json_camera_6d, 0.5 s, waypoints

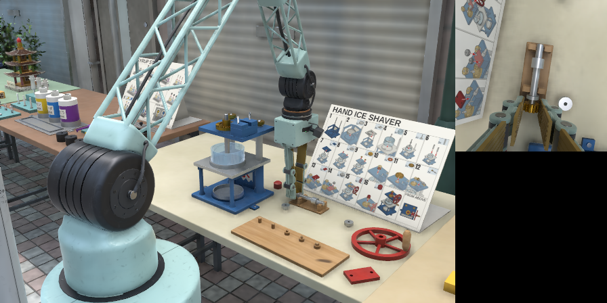R 212 119 1525, 3 94 35, -69 27 -67, 27. Base. Camera 686, -3 -94 -35
{"arm": {"position": [0.212, 0.119, 1.525], "rotation": [0.724, 0.222, -0.653, -0.689, 0.268, -0.673], "gripper": 0.027}, "base": [0.000, 0.000, 0.000]}

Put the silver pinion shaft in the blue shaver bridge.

{"arm": {"position": [0.210, 0.058, 1.503], "rotation": [0.724, 0.222, -0.653, -0.689, 0.268, -0.673], "gripper": 0.000}, "base": [0.000, 0.000, 0.000]}
